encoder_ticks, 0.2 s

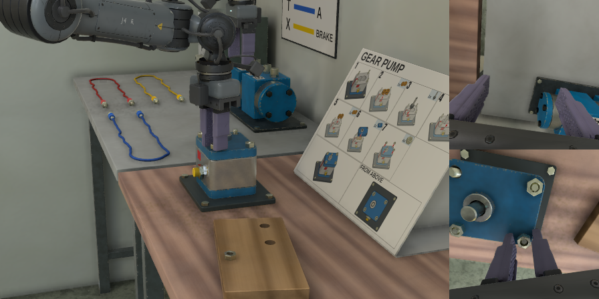R joints -11 1 -35 94 42 -83 152, 306 -85 123, 0 0 -100, 35 -94 0, 25. L joints 8 0 6 90 -3 -98 -2, 479 282 215, 0 0 -100, 0 100 0, 94. Torso joints 745. Base. Camera -37 -1259 500, 28 91 -31, 96 -29 0
1925,2064,1653,3120,2525,1109,3780,25,2140,2052,2112,3067,2010,937,2022,94,745,0,0,2048

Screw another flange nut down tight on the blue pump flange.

1921,2086,1659,3133,2404,1101,3630,25,2140,2052,2112,3067,2010,937,2022,94,745,0,0,2048
